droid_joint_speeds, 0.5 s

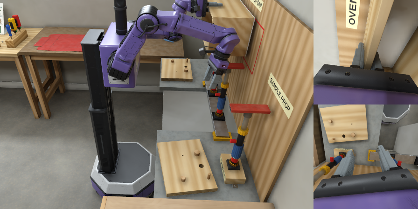R joints 156 9 0 83 21 -106 18, 494 -312 1185, -24 -7 -97, -26 97 0, 59. L joints 76 20 139 117 -137 -115 172, 567 98 1400, 100 2 0, 0 0 -100, 13. Torso joints 788. Base. Camera 283 -1321 1808, -2 80 -60, 100 4 1

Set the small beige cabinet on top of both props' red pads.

[0.01, 0.00, 0.00, -0.01, 0.01, -0.02, 0.01, 0.37, -0.04, -0.42, -0.10, -0.28, -0.36, 0.03, -0.03, 1.00, -0.004, 0.000, 0.000, 0.000]
